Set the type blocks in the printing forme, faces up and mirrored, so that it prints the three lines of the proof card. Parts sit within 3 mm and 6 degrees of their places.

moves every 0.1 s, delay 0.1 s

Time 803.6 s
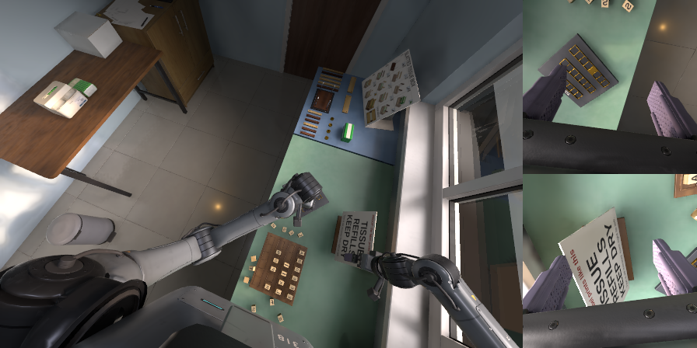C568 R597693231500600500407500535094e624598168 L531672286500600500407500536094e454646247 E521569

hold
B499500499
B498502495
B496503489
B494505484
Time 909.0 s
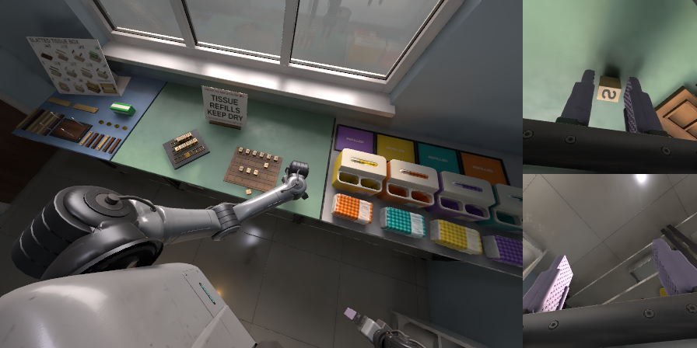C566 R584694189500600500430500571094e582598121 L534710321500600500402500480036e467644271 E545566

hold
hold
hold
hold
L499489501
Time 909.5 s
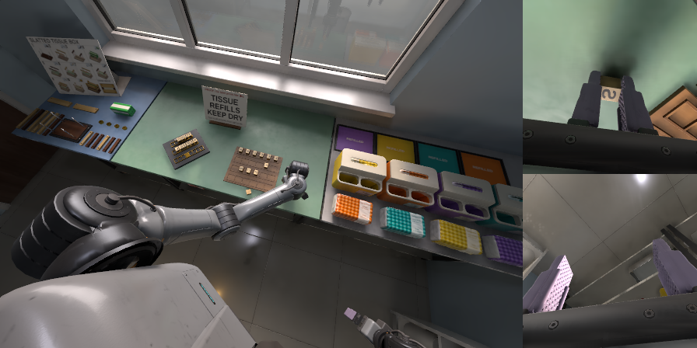C566 R584694189500600500430500571094e582598121 L534710321500600500402500480023e467644271 E545566

L499478501
L500477500
L499482500
L491487505501502499500
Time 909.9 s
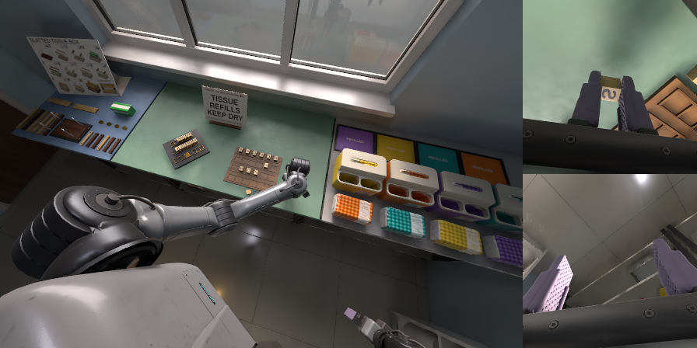C566 R584694189500600500430500571094e582598121 L534702322500600500402500480023e463644275 E545566

L480490511502506498500
L466495518502509497500
L455499523503511497500
L448500525504512498500
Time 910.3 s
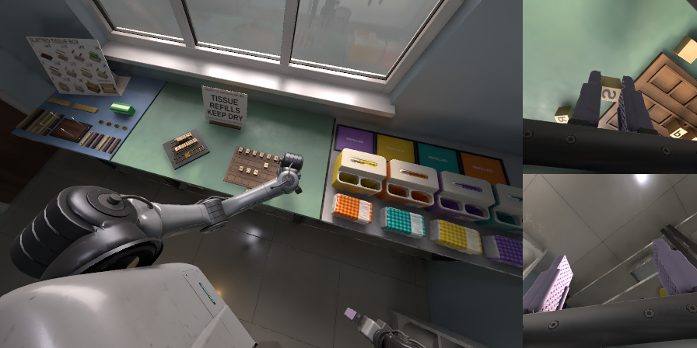C566 R584694189500600500430500571094e582598121 L523698328504600503401504490023e450648275 E545566

L444500526504513499500
L442500527504513500500
L442500527504513501500
L441500526504513502500
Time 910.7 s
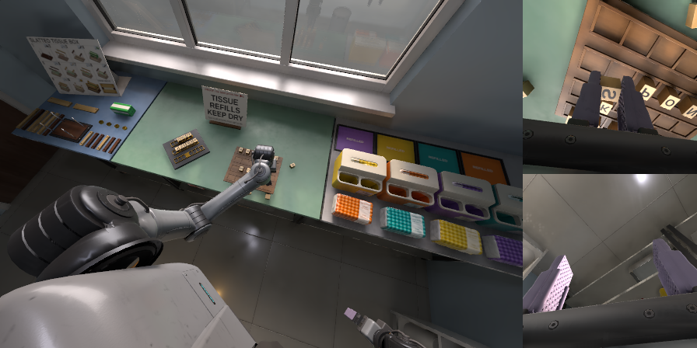C566 R584694189500600500430500571094e582598121 L495698341507599509401505513023e437651268 E545566

L441500524504512502500
L440500524504512503500
L440499523503512504500
L439499522502512504500
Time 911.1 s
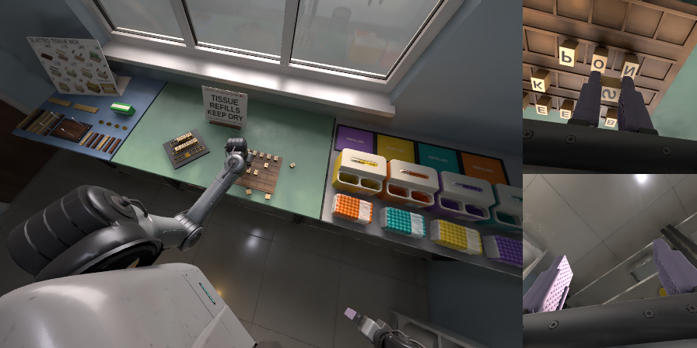C566 R584694189500600500430500571094e582598121 L471698351505599512405501530023e433652263 E545566

L439500521502513504500
L438501519501513505500
L438500518500512505500
L438500518499512504500
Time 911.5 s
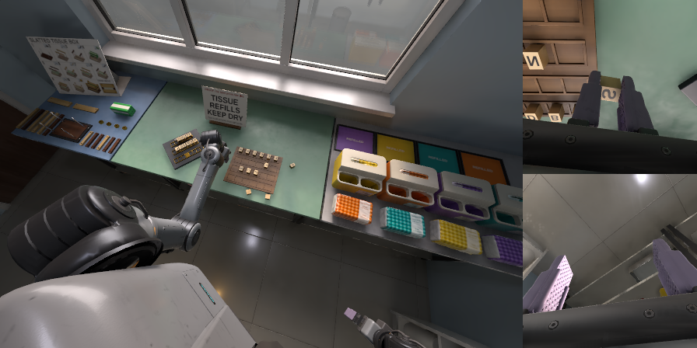C566 R584694189500600500430500571094e582598121 L440698361501599513414495550023e432651264 E545566

L437500517499512504500
L437500515498513504500
L438500514497513504500
L438500514497513503500
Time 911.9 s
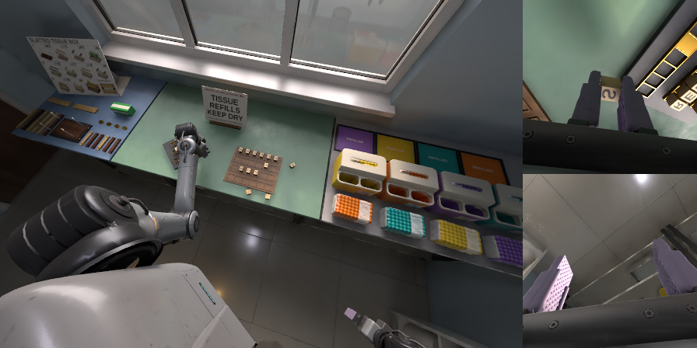C566 R584694189500600500430500571094e582598121 L412698368498600509426493567023e429650274 E545566

L438500514496513501500
L441500512496513501500
L447500510496512501500
L458501507496509500500
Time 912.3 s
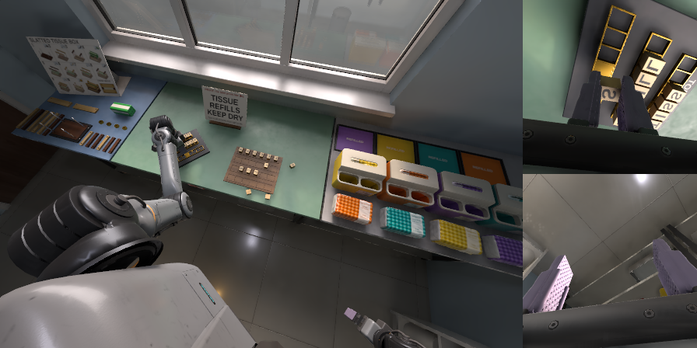C566 R584694189500600500430500571094e582598121 L389699373499600504439496579023e421645287 E545566

L469502505497507499500
L482504502
L492505500499502500500
L498504499
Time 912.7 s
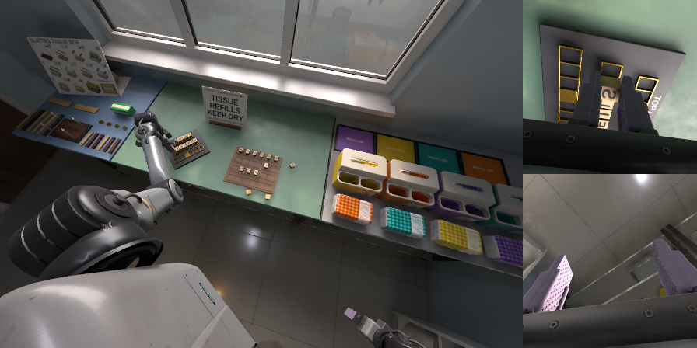C566 R584694189500600500430500571094e582598121 L377700375500600500446500584023e416642293 E545566

hold
hold
hold
hold
L500509500
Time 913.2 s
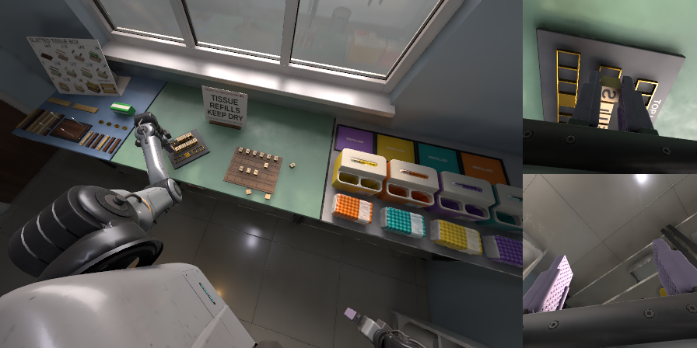C566 R584694189500600500430500571094e582598121 L377701375500600500447500585023e415642293 E545566

L500517501
L500517500
L500511500
L500506500
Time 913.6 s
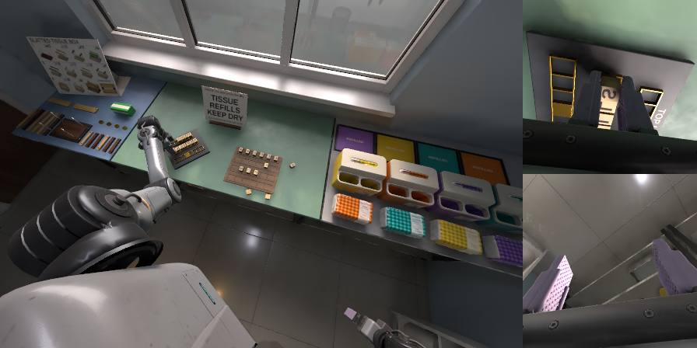C566 R584694189500600500430500571094e582598121 L377707375500600500447500585023e415641293 E545566

hold
hold
L500501500500500500513
hold
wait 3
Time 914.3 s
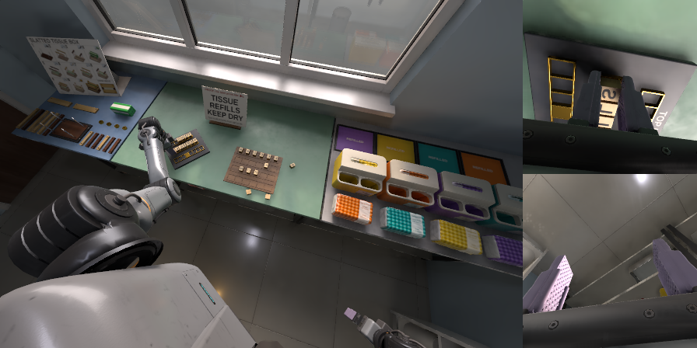C566 R584694189500600500430500571094e582598121 L377707375500600500447500585031e415641293 E545566

hold
L500494501
L500483501
L505480499500501500500
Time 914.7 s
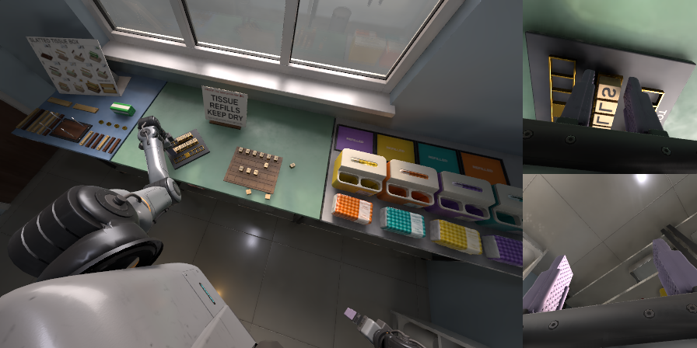C566 R584694189500600500430500571094e582598121 L377704375500600500447500585036e415641293 E545566

L515485497500503500500
L529493495500505500500
L542498493500508500500
L551500492500510500500
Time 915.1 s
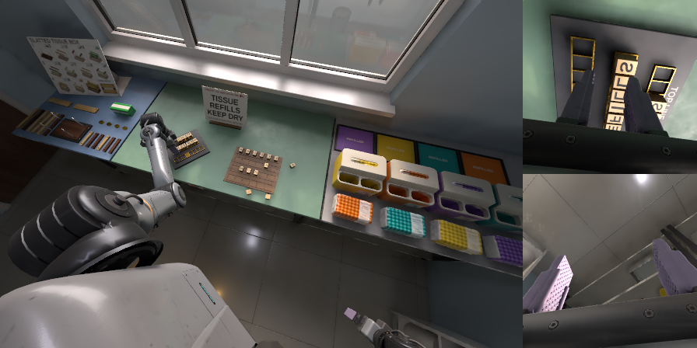C566 R584694189500600500430500571094e582598121 L389700373500600500454500589036e421645288 E545566

L555500491500511500500
L558500491500511499500
L559501490500511499500
L560501490500511500500
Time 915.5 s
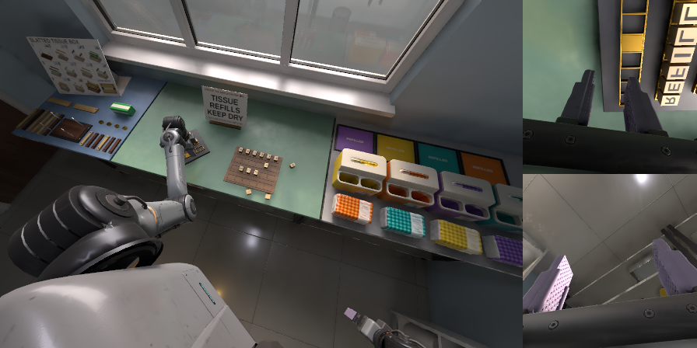C566 R584694189500600500430500571094e582598121 L418700368500600501472499596036e430649279 E545566

L559500491499511500500
L558500491499511499500e509503489
L558500491500511499500e508502490
L559501489500512500500
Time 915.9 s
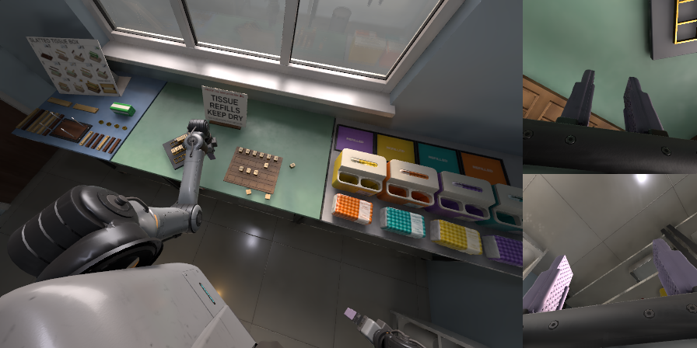C566 R584694189500600500430500571094e582598121 L441700364500600500486500599036e434650274 E545566

L559500490500512500500
L559500491500511499500
L559500491500511499500
L559500491500511500500
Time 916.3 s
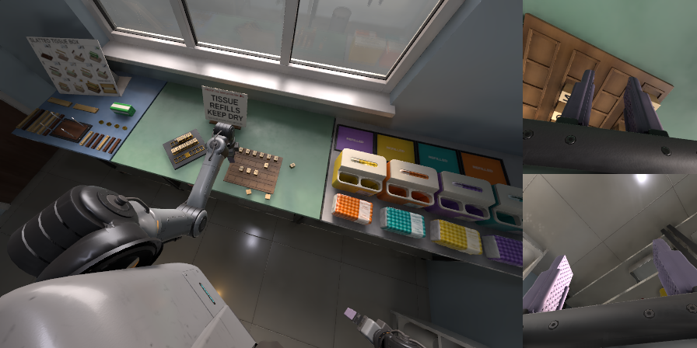C566 R584694189500600500430500571094e582598121 L467700360500600500504500600036e439650273 E545566

L558500491500511500500
L556499491500511499500
L553500491500510499500
L546501493500509499500
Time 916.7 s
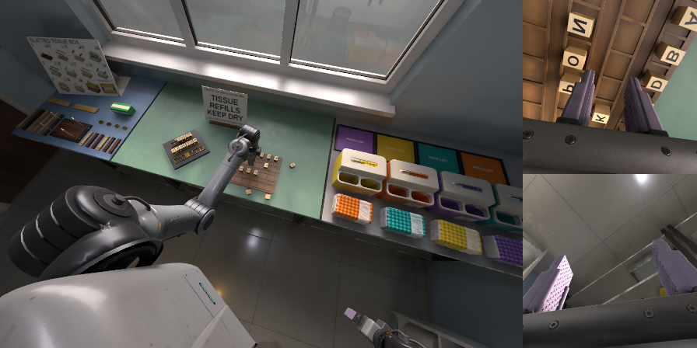C566 R584694189500600500430500571094e582598121 L492700355500600500520500598036e446648277 E545566

L534501495500507500500
L522503496500504500500
L511505498500502499500
L504505499
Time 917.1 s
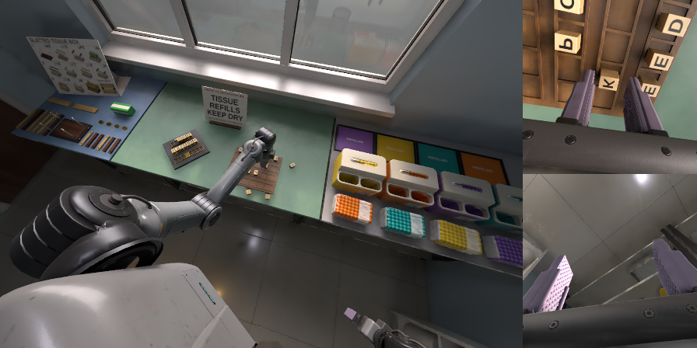C566 R584694189500600500430500571094e582598121 L503701353500600500528500596036e450647280 E545566

L501502500
hold
L500500500
hold
L500505500
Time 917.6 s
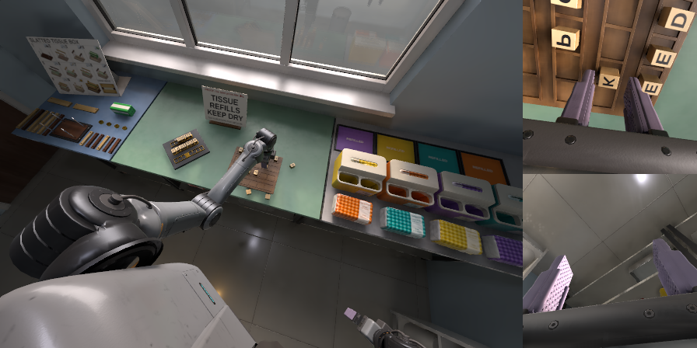C566 R584694189500600500430500571094e582598121 L503702353501600500528499596036e450647280 E545566

L500513500
L500516500
L500513500
L500507500
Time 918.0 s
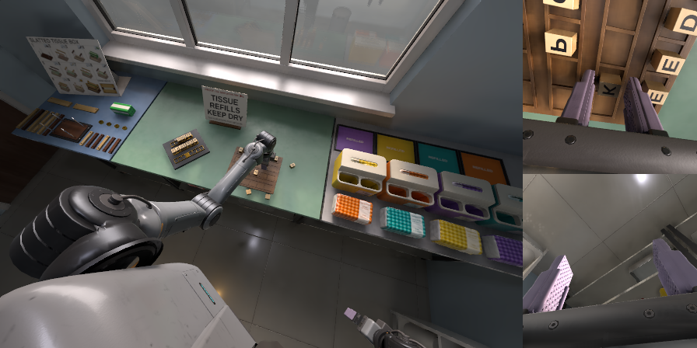C566 R584694189500600500430500571094e582598121 L504708353500600500528500596036e450647280 E545566

hold
hold
L500500500500500500464
hold
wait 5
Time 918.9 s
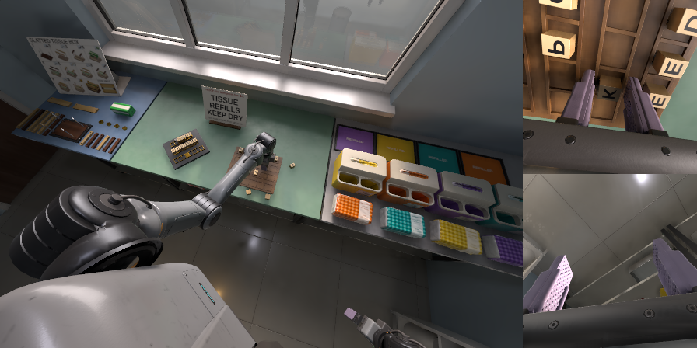C566 R584694189500600500430500571094e582598121 L504708353500600500528500596036e450647280 E545566

hold
hold
hold
hold
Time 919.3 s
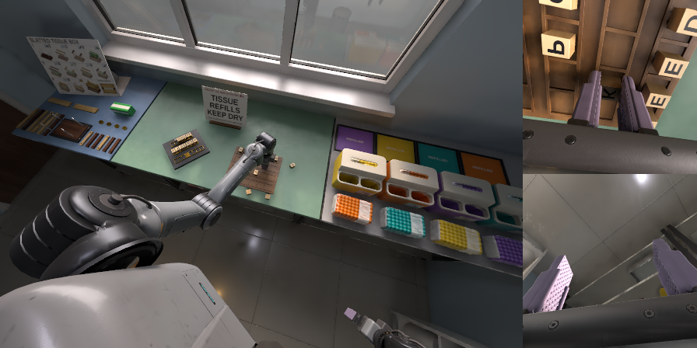C566 R584694189500600500430500571094e582598121 L504708353500600500528500596023e450647280 E545566

hold
L500489500
L498478501
L489477504499497501500
L478483507499494501500
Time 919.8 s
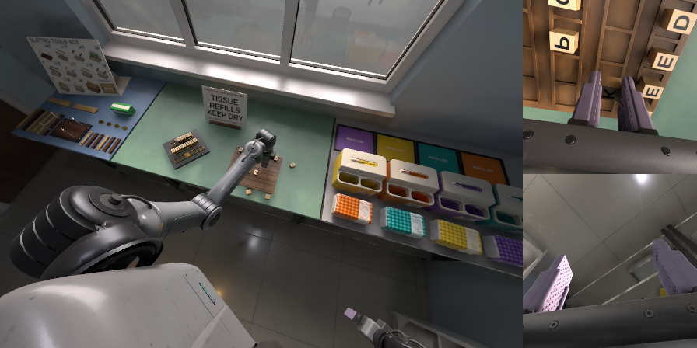C566 R584694189500600500430500571094e582598121 L502701354500600500526500597023e449647280 E545566

L464491511500491500500
L452498514500487500500
L444500517500485500500
L441500519500484500500
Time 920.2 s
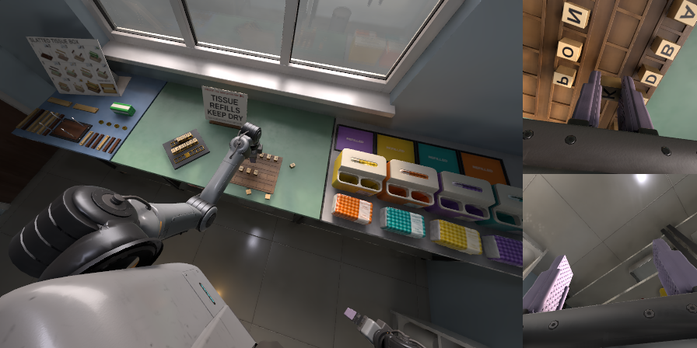C566 R584694189500600500430500571094e582598121 L482699360501600500508500600023e444648278 E545566

L439500519500484501500
L439500518500484501500
L439500518500484500500
L439500518500483500500
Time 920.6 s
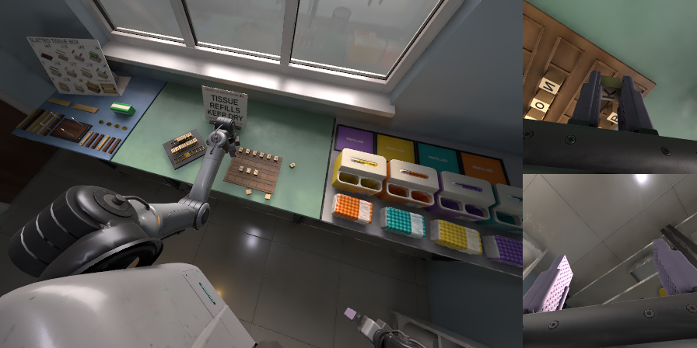C566 R584694189500600500430500571094e582598121 L455699369501600500483500599023e438648280 E545566

L439500519500483501500
L440500519500484501500
L444499518501485501500
L449499516501486500500
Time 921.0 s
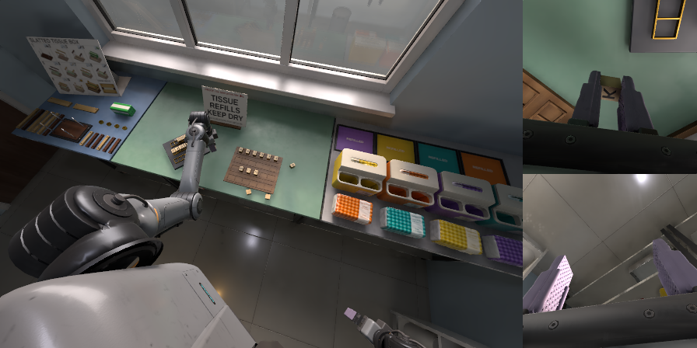C566 R584694189500600500430500571094e582598121 L428699377500600500459500591023e432646286 E545566

L459501512500489500500
L470502509500492501500
L482504505500495501500
L492506502
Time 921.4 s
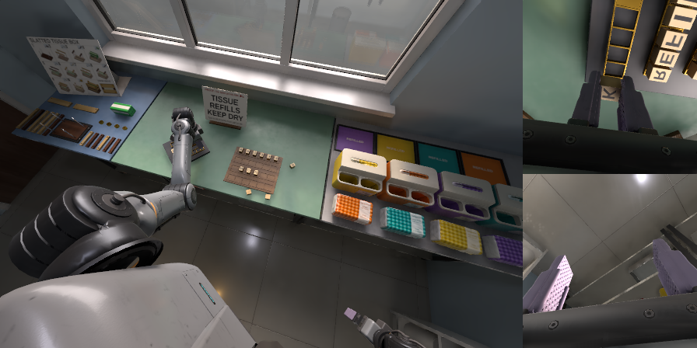C566 R584694189500600500430500571094e582598121 L414700381500600500447500585023e428644292 E545566

hold
hold
hold
hold
L500509500
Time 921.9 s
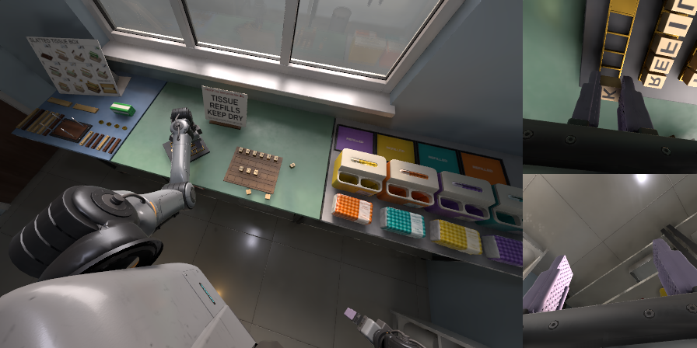C566 R584694189500600500430500571094e582598121 L414701381500600500447500585023e427644292 E545566

L500517501
L500516500
L500511500
L500506500
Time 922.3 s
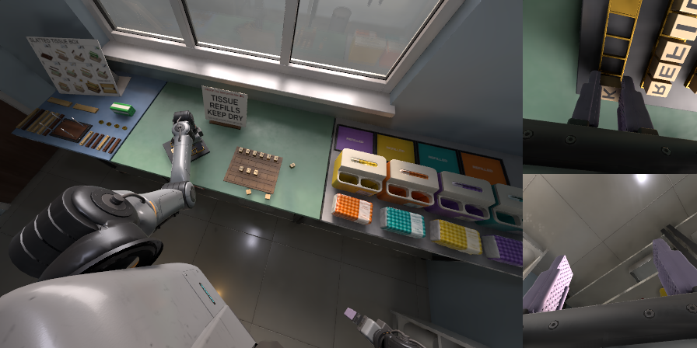C566 R584694189500600500430500571094e582598121 L414706382500600500447500585023e427644292 E545566

hold
hold
L500501500500500500513
hold
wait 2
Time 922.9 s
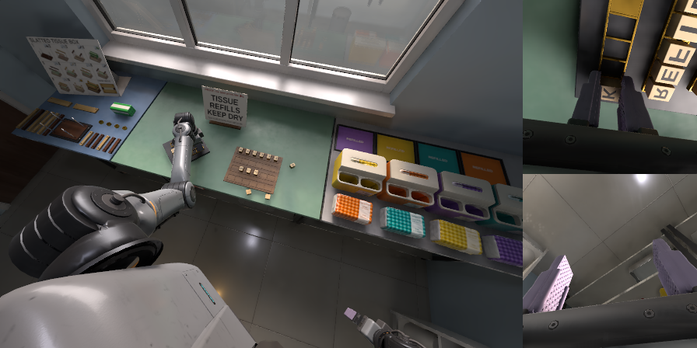C566 R584694189500600500430500571094e582598121 L413708382500600500447500585034e427644292 E545566

hold
hold
L500494500
L500483500
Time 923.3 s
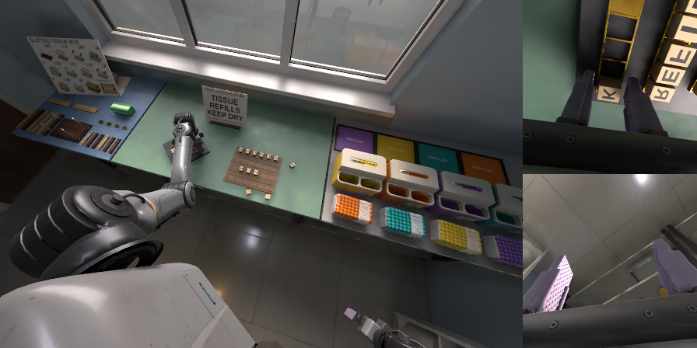C566 R584694189500600500430500571094e582598121 L414707381500600500447500585036e427644292 E545566

L505480499500501500500
L515485498500504500500
L528493496500508500500
L540498495500511500500
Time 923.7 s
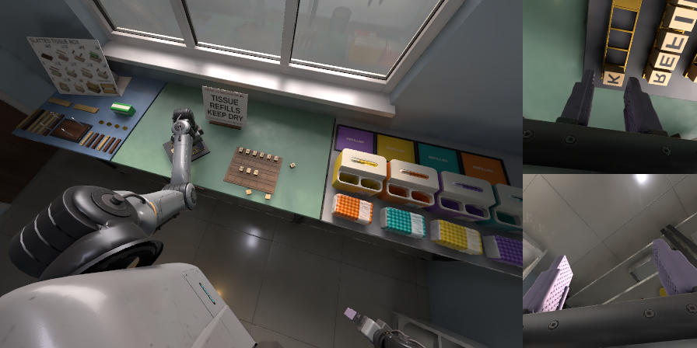C566 R584694189500600500430500571094e582598121 L418700381500600500451500587036e430645290 E545566

L549500493500514500500
L554500493500516500500
L556500492500516500500
L557500493500516499500
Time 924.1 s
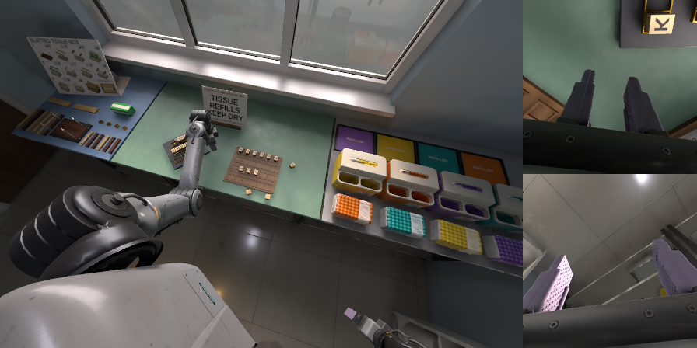C566 R584694189500600500430500571094e582598121 L440700378499600500471500596036e435646287 E545566

L557500493499516499500
L557500492500516500500
L557500492500517500500
L557500492500517499500
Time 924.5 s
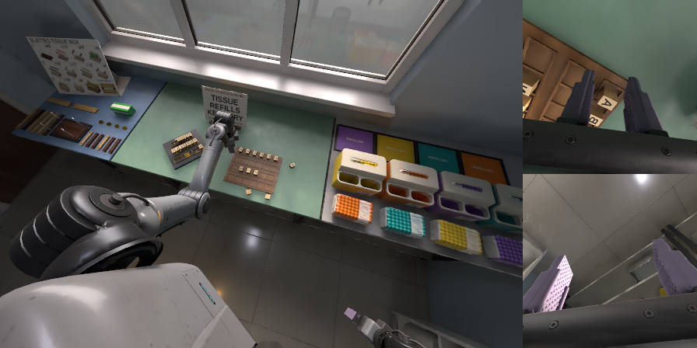C566 R584694189500600500430500571094e582598121 L466700374499600500496500600036e442646287 E545566

L555500493500516499500
L551500493500514500500
L543501494500512500500
L533501495500510499500
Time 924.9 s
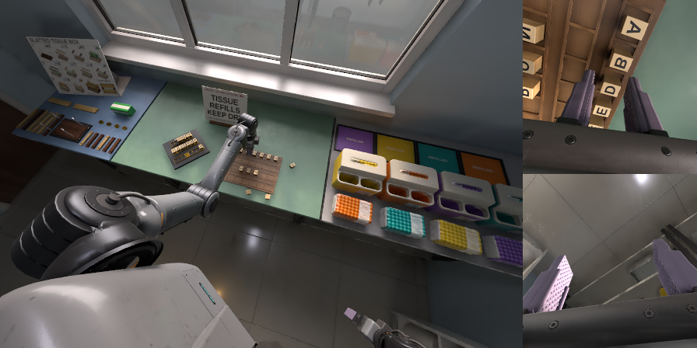C566 R584694189500600500430500571094e582598121 L489700371499600500520500598036e450643290 E545566

L522503497500507499500
L511505499
L504504500500501500500
hold
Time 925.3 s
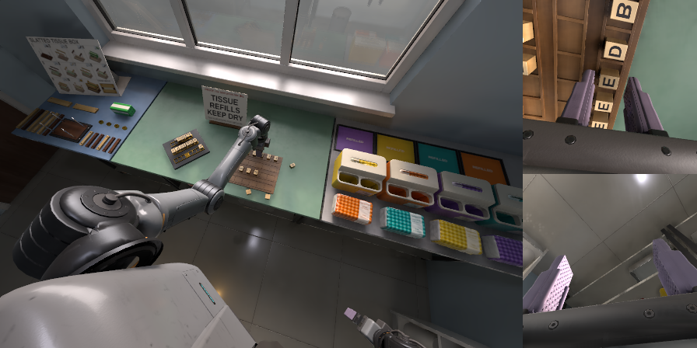C566 R584694189500600500430500571094e582598121 L498702370500600500528500596036e452642292 E545566

L500501500
hold
hold
L500509499
L500516499
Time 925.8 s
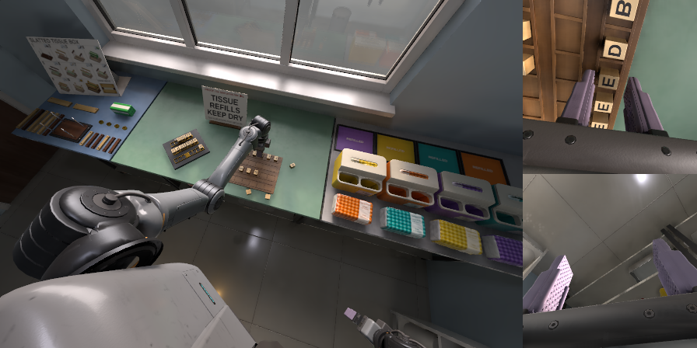C566 R584694189500600500430500571094e582598121 L498703369500600500528500596036e452642292 E545566

L499515499
L500510501
L500505501
hold
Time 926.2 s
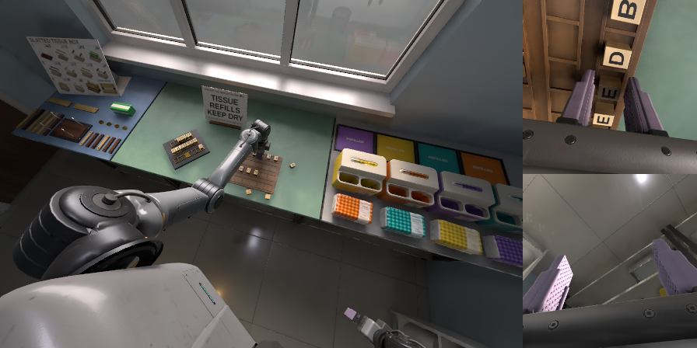C566 R584694189500600500430500571094e582598121 L498708370500600500528500596036e452642292 E545566

hold
L500500499500500500464
hold
hold
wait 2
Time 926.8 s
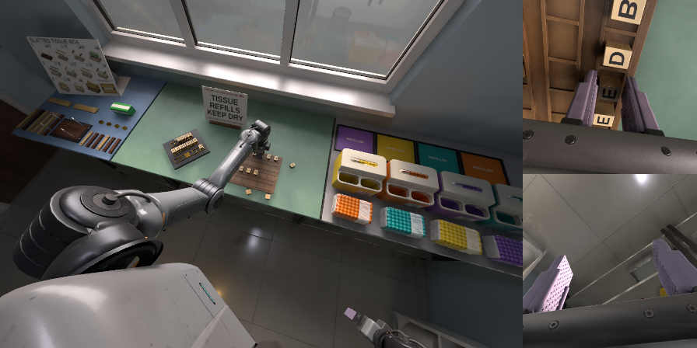C566 R584694189500600500430500571094e582598121 L498708369500600500528500596023e452642292 E545566

hold
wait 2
L500489500
L498478500500499500500
L490477502500497500500
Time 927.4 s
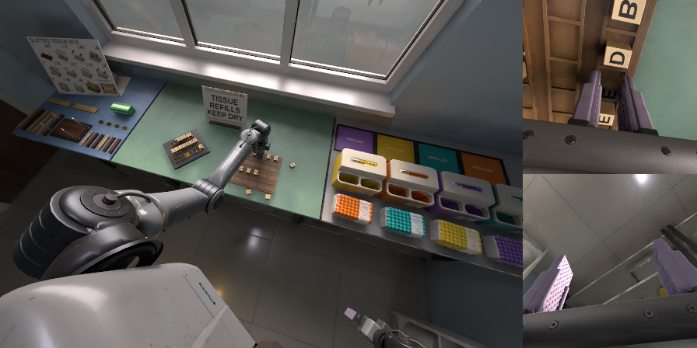C566 R584694189500600500430500571094e582598121 L498705369500600500528499596023e452642291 E545566

L479483503499494500500
L464490504499490500500
L453497504500487500500
L445500505500485500500
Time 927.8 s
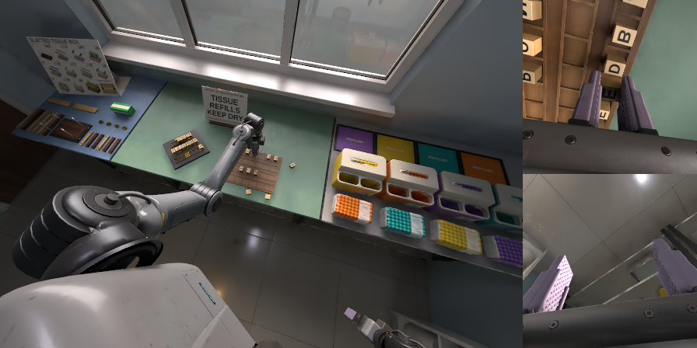C566 R584694189500600500430500571094e582598121 L486698371501600500516500599023e447645288 E545566

L441501506500484501500
L440500507500484501500
L440500506500484500500
L440500505500484500500
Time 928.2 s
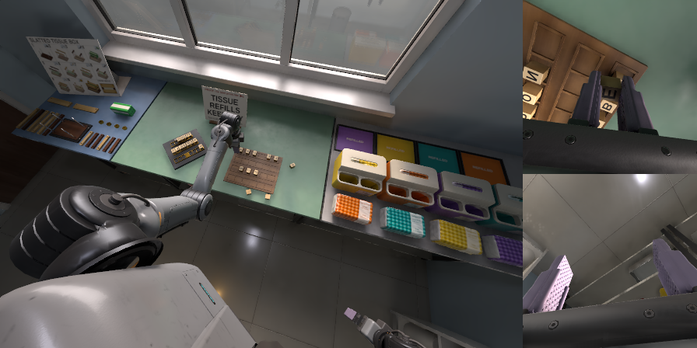C566 R584694189500600500430500571094e582598121 L460699374501600500492500600023e439647285 E545566

L440500505500484501500
L440500507500484501500
L440500507500484501500
L444500505500484500500
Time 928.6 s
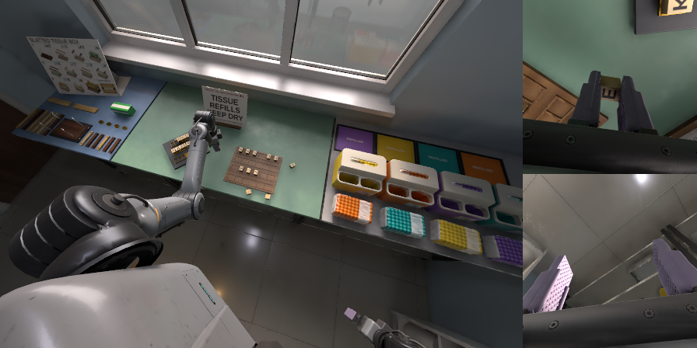C566 R584694189500600500430500571094e582598121 L433699376500600500467500595023e432646286 E545566

L450500505500486500500
L460501504500489501500
L471502503500492501500
L483504501500495500500
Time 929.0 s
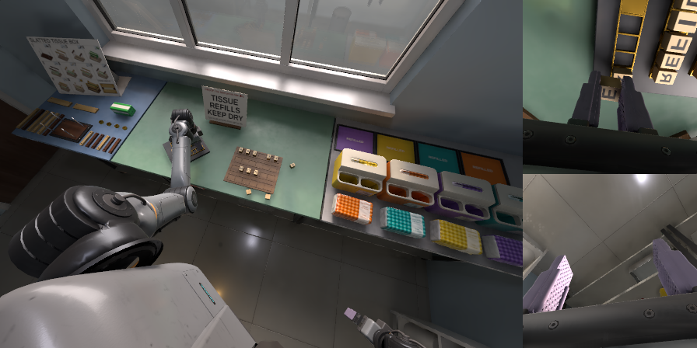C566 R584694189500600500430500571094e582598121 L411699378500600500449500586023e427645289 E545566

L492505501
hold
L500501500
hold
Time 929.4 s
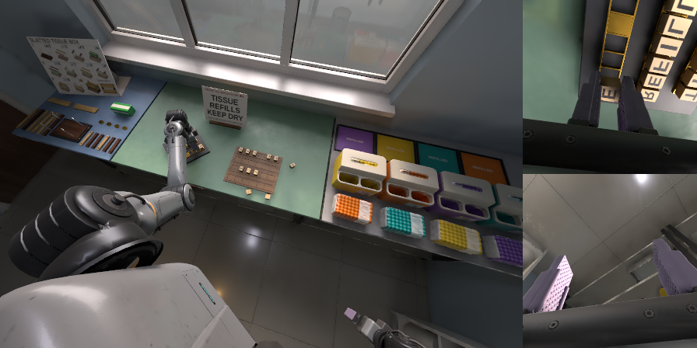C566 R584694189500600500430500571094e582598121 L409701379500600500447500585023e426645290 E545566

hold
L500509500
L500517500
L500516500
L500511500
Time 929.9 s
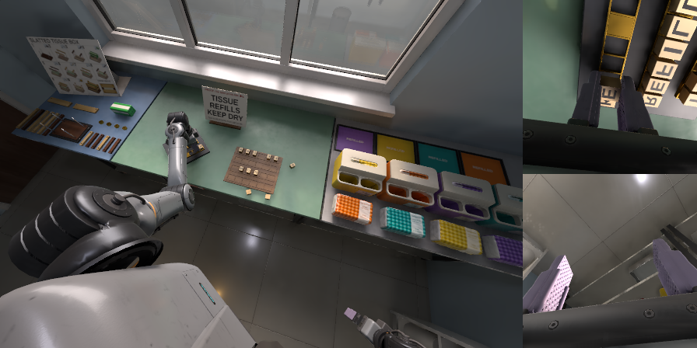C566 R584694189500600500430500571094e582598121 L409705378501600499447501585023e426645290 E545566

L500506501
hold
hold
L500501500501500500513
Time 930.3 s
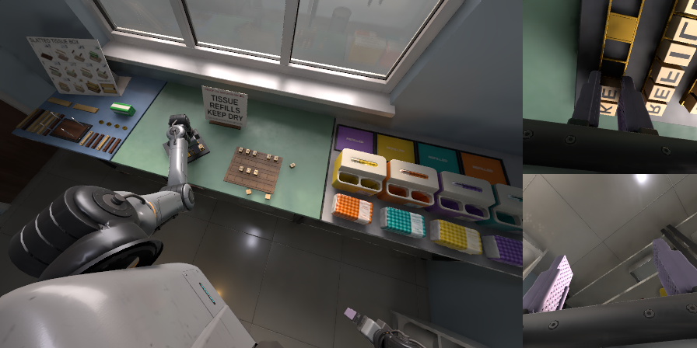C566 R584694189500600500430500571094e582598121 L409707379500600500447501585023e426645290 E545566

hold
hold
hold
hold
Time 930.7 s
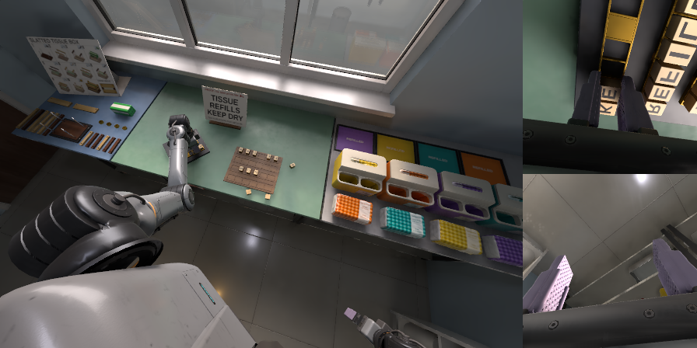C566 R584694189500600500430500571094e582598121 L409707379500600500447500585032e426645290 E545566

hold
L500498500
L500489500
L502480500
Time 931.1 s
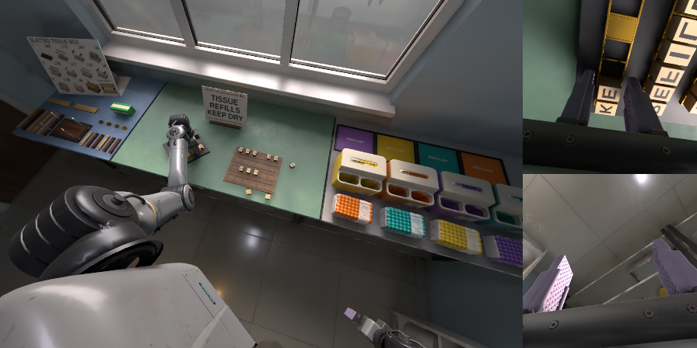C566 R584694189500600500430500571094e582598121 L409706379500600500447500585036e426645290 E545566

L510482499499502500500
L521489498499505500500
L535495496500508500500
L546499494500511500500
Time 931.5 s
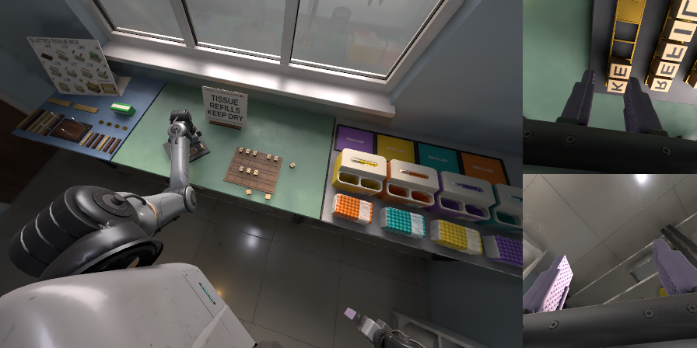C566 R584694189500600500430500571094e582598121 L418700378500600500453500588036e429646288 E545566

L553501493500513500500
L556500494500514500500
L558500494500514500500
L558500494500514500500
